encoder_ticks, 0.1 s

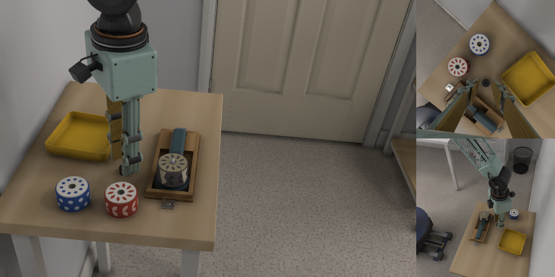R joints 4 61 81 0 38 -38, 944 -58 44, 0 0 -100, 56 -83 0, 42. Torso joints 164. Camera 786 623 609, 0 -80 -60, -100 -5 7
2089,2744,2970,2047,2476,1620,42,164

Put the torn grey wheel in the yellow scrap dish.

2089,2699,3012,2050,2456,1688,82,164
